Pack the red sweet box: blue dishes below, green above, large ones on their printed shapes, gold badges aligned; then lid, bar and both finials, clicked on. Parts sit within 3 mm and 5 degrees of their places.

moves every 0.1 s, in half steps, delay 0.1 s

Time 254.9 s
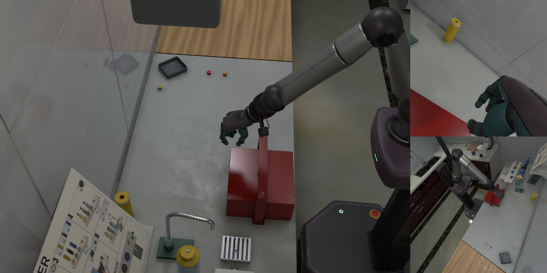C550 R522791496499600502401499510012t515527624i515566625m506544575r490540566l478539560e611674491

B517449499
B519443499
B521439499
B522436499
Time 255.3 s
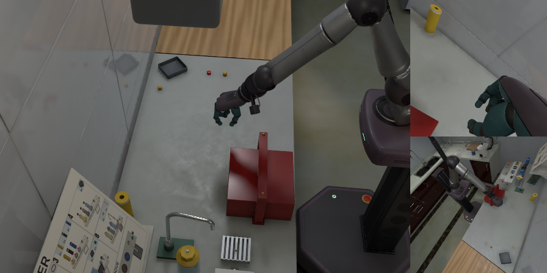C550 R517791522499600502401499511012t515527624i515566625m506544575r490540566l478539560e605674515

B522434499
B522434499
B521437499
R502498500 B519443499
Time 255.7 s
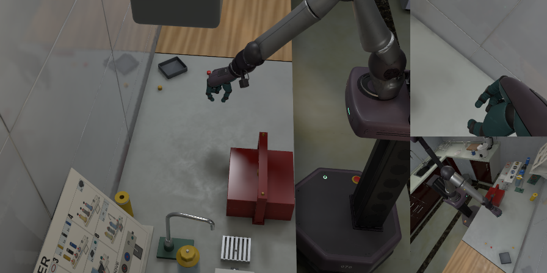C550 R511791547499600502401499511012t515527624i515566625m506544575r490540566l478539560e599674543

B517449500
B515457500
B512466500
B508476499
